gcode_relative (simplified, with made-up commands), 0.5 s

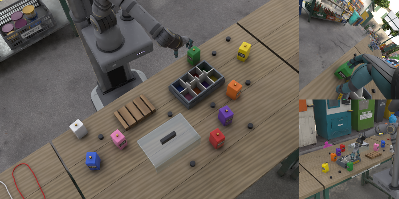R 371 247 113, 0 0 -100, -25 97 0, 61, tips 13 2 105, 21 76 105, 5 76 105. Base. Camera 1204 -217 1285, -50 16 -85, 46 88 -10

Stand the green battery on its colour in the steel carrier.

G91 G1 X1.5 Y48.5 Z-12.0 A0.3 B-0.2 C-1.3 S61.2
